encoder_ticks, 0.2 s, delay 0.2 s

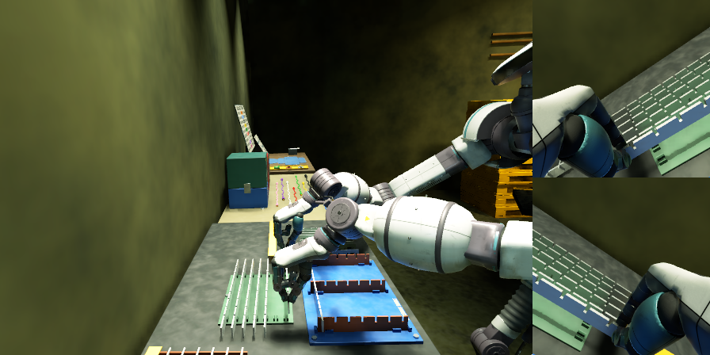R joints 73 21 -48 94 18 -83 47, 851 -31 89, 12 0 -99, 99 -1 12, 0, tips 21 50 152, 25 67 154, 9 54 84. L joints 90 53 -74 96 44 -57 50, 852 293 90, 12 0 -99, -99 0 -12, 0, tips 22 -50 153, 25 -67 155, 9 -54 82. Torso joints 479. Base. Camera 869 1078 558, 3 -98 -20, -100 -3 -4
2878,2286,1500,3118,2255,1104,2580,0,21,50,152,25,67,154,9,54,84,3075,2656,1210,3141,2549,1394,2622,0,22,-50,153,25,-67,155,9,-54,82,479,0,0,2048

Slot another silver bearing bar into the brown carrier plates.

2821,2333,1492,3286,2242,1021,2632,0,27,85,135,32,33,136,9,54,80,3042,2750,1208,3307,2514,1362,2700,0,27,-85,136,32,-33,136,9,-55,80,479,0,0,2048
